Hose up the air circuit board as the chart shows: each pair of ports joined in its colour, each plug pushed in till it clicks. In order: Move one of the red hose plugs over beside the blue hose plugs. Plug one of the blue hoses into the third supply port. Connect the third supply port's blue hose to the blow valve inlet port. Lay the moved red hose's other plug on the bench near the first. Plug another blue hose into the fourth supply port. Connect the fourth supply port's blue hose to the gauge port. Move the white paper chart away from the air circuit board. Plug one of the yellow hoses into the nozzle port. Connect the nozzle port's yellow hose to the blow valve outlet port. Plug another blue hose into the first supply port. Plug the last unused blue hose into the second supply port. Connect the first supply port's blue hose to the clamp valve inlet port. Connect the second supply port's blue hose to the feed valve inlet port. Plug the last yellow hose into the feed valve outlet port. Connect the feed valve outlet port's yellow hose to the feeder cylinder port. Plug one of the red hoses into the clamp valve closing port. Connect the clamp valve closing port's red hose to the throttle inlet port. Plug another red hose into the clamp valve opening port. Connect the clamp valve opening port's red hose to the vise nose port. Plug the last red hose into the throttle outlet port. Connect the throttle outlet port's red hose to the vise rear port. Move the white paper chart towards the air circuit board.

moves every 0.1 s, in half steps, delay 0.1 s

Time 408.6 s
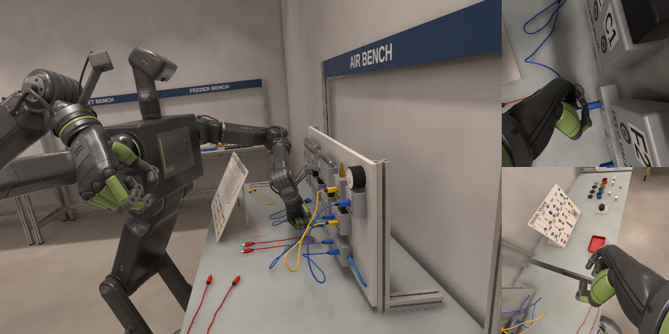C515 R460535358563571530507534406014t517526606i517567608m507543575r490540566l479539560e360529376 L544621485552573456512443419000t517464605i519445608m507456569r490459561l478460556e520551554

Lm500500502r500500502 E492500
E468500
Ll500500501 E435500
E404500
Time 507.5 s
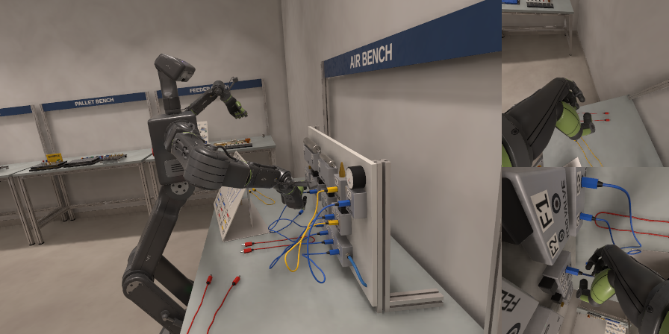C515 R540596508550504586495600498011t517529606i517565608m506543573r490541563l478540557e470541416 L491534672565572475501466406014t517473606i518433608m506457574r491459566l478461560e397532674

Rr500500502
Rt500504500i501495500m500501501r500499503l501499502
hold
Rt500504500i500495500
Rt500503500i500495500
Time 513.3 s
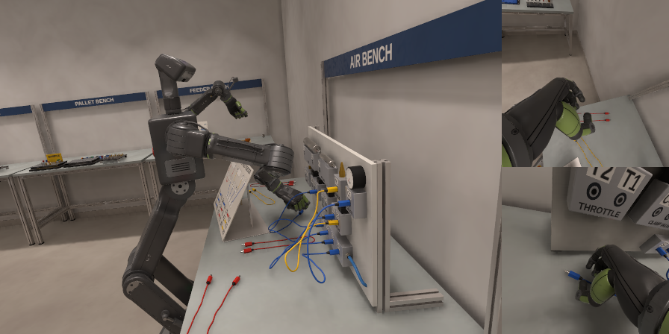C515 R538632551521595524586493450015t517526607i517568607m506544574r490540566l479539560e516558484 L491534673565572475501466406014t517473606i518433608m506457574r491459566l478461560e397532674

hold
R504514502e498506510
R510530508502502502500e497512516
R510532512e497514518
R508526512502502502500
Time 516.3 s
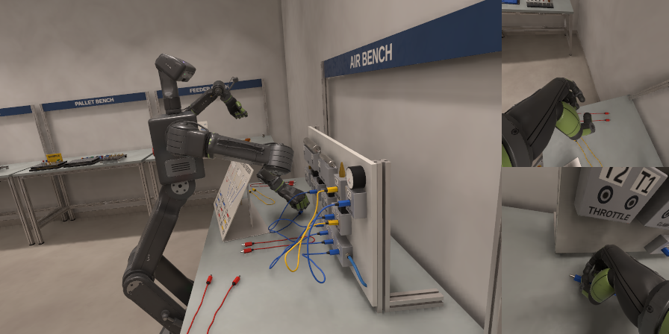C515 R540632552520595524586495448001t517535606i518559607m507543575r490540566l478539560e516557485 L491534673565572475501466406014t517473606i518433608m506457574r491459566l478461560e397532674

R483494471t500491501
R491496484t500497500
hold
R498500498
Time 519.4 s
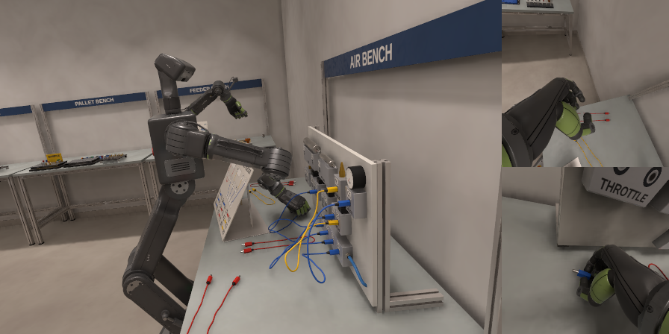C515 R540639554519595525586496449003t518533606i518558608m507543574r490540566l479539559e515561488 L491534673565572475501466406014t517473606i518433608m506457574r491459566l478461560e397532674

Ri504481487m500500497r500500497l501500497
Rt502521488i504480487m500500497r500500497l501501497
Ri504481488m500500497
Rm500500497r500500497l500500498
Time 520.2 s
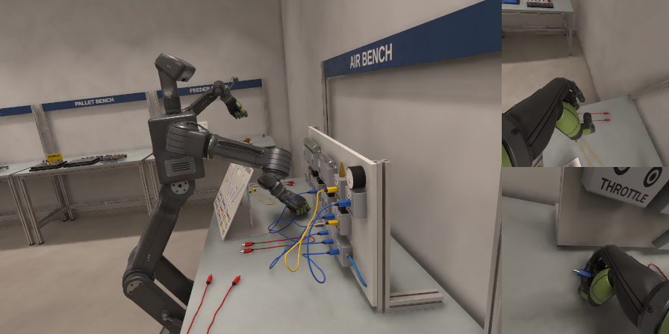C515 R541639554519595525586496449000t518535606i519557607m507544566r490540559l479540553e515560487 L492534673565572475501466406014t517473606i518433608m506457574r491459566l478461560e397532674

R498470498t501510495i502489495r500501498l500501498
R498470498t501508495i502491495m500501498r500501498
R500478498l500501499
Rt501509494r499502499
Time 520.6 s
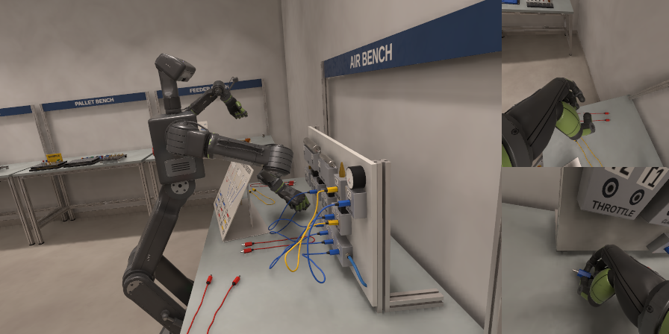C515 R540633554519595525586496449002t518534606i519557608m507544563r490541556l478541551e516558486 L491534673565572475501466406014t517473606i518433608m506457574r491459566l478461560e397532674

hold
hold
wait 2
R494478494502506504500t501508495i501492496
R488454490504514508500t500506496i500493498e508476492
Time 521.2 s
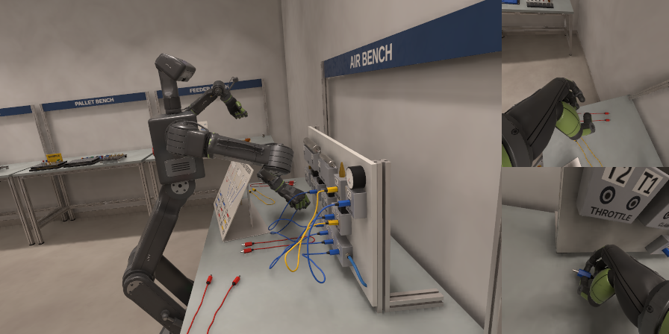C515 R540632554519595524586496449002t518534606i519557607m507545563r490543556l478542550e516557486 L491534673565572475501466406014t517473606i518433608m506457574r491459566l478461560e397532674

R477430481507526516500t500505497i500494499e509466484
R465418469509534526500i500495498e507464472
R458412458511538530500i501494497
R456416452513540528500i502493496
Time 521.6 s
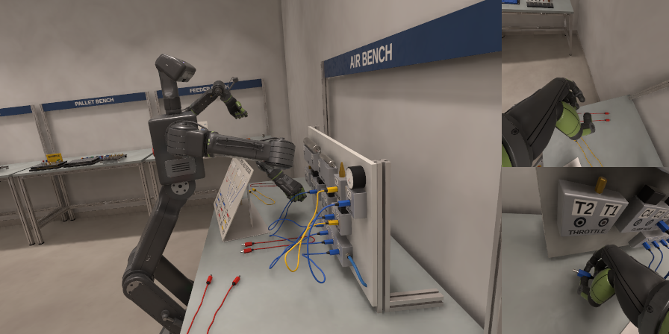C515 R536620551512596527576508435002t518534606i518558609m507545563r490543556l478542550e518552482 L491534673565572475501466406014t517473606i518433608m506457574r491459566l478461560e397532674

R458422444515538527500t501506496
R461424435517536525500i502492496
R463430425517534521500t501507496e481472417
R467436419519532517500
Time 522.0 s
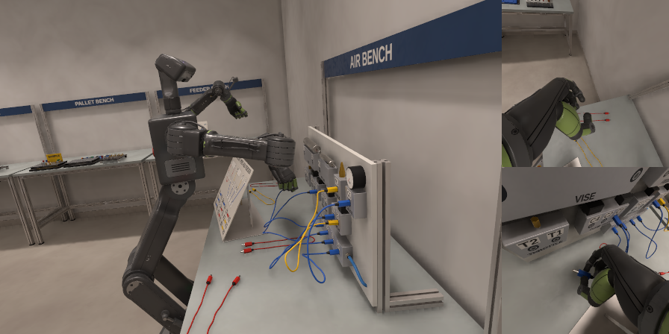C515 R526601538502593537549531418002t518534606i519558609m507545563r490543556l478542550e515545464 L491534673565572475501466406014t517473606i518433608m506457574r491459566l478461560e397533674

R475444411521532513500t500506497i500492496
R482452405520530509500
R490466396520528503500
R498478394518526499500
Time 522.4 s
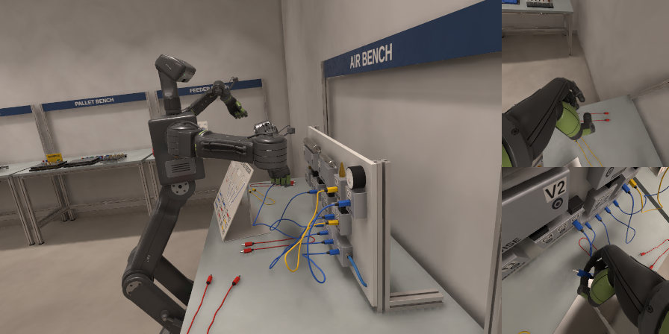C515 R521589519505587550527547416002t518534606i518558609m507545563r490543556l478542550e502542440 L491534672565572475501466406014t517473606i518433608m506457574r491459566l478461560e397533674

R506490394518524495500t501505497i501494497
R516502397516524491500t501502498i501496498
R524516401514526487500m500500501r500500501l500500501
R532524405511528486500t500501499m500500502r500500502l501500502
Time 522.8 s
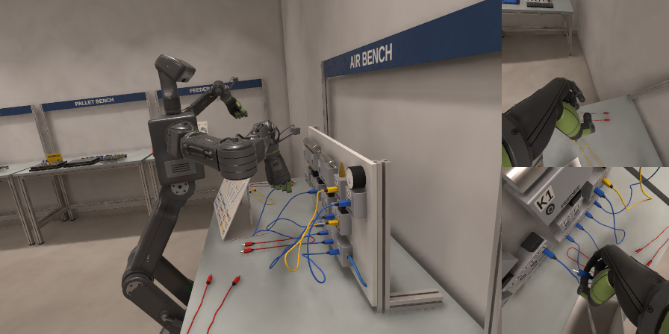C515 R524588498519579558514556419003t519534606i518558609m507545563r490543556l478542550e479539420 L491534672565572475501466406014t517473606i518433608m506457574r491459566l478461560e397533674

R541534410511530484500t500502499
R545538422509530482500i501495497
R546536440507528484500t500503498i501494497m500500499
R542528458506524490500t500504498r500500499l500500499
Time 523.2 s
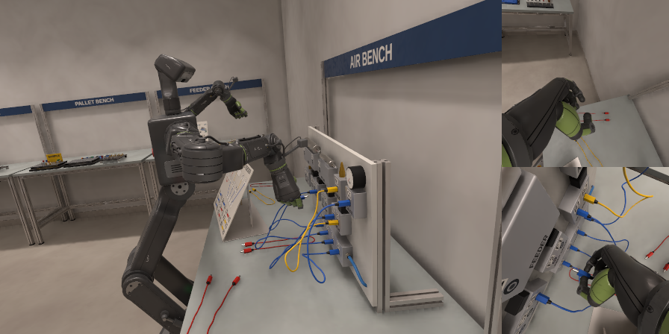C515 R534595480541571558504562421003t519534606i519558608m507545565r490543558l479542552e466536415 L491534672565572475501466406014t517473606i518433608m506457574r491459566l478461560e397533674

R533518475504516494500t500505497i501493497
R524510489504510496500i501494497m500500499r500501498
R514504497502506498500t499502498i500496498
R506500498t499502499m500500501r500500501l500500501
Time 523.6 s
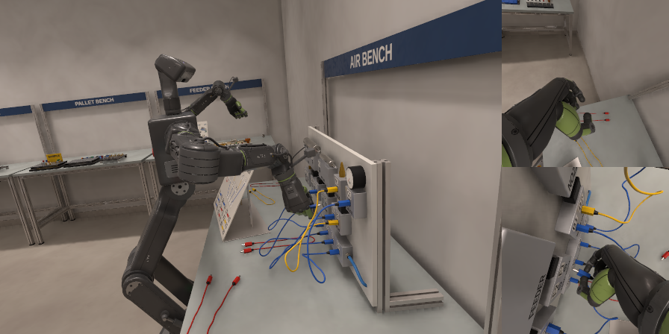C515 R541599475550567555498564424002t519534606i518558608m507545563r490543556l478542551e467537415 L491534672565572475501466406014t517473606i518433608m506457574r491459566l478461560e397533674

R502498498500502500500m500500502
Rr500499502
Rl501499501
R498498500
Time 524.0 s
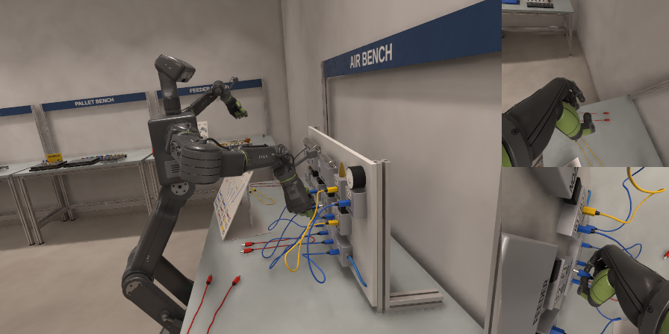C515 R541599475550567555497564424003t518534606i518558609m507545565r490542558l478541552e467537415 L491534672565572475501466406014t517473606i518433608m506457574r491459566l478461560e397533674

hold
hold
hold
hold
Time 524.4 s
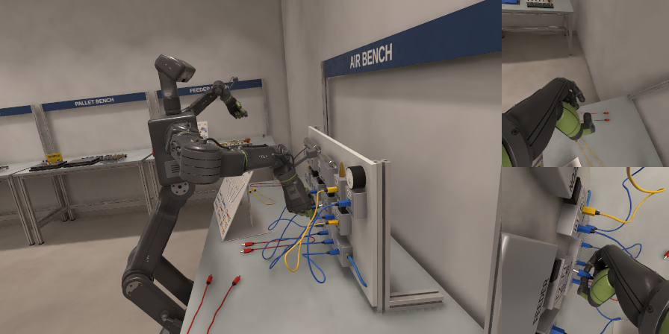C515 R541599475550567555497564424003t518534606i518558609m507545565r490542558l479541553e467537415 L491534672565572475501466406014t517473606i518433608m506457574r491459566l478461560e397533674

hold
R504502504
R510504508
R510502506
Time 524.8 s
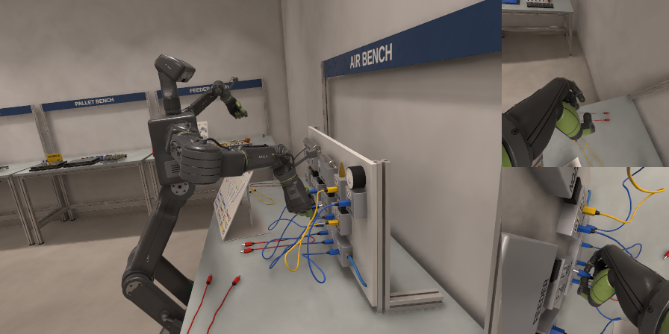C515 R542600475550567555497564424003t518534606i518558609m507545565r490542558l479541553e469538416 L491534672565572475501466406014t517473606i518433608m506457574r491459566l478461560e397533674

R508500502
R506498500
R506498500
R506498500
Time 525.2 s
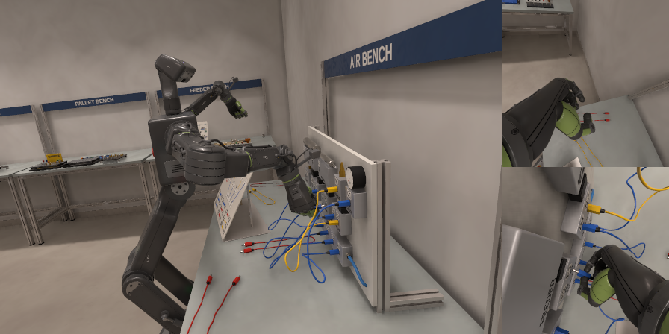C515 R544600476550567555497564423003t518534606i518558608m507545565r490542558l479541553e470539416 L491534672565572475501466406014t517473606i518433608m506457574r491459566l478461560e397533674

R506498500
R504496498
R502494496t501502498m500500501
R502492496t502503498
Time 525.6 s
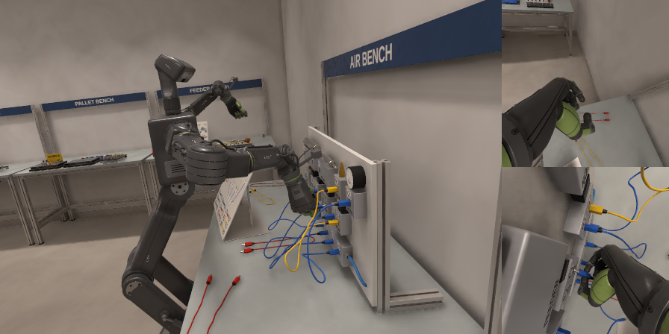C515 R545600476550567554497564423003t517534606i518558609m507545565r490542558l479541553e470539416 L491534672565572475501466406014t517473606i518433608m506457574r491459566l478461560e397533674

R502492494i501495498m500500499r500500499l500501499
R504490492t501504497i501494497m500500498r500501498
R504490492t501505497i501493497l500501498
R504492492t501506496
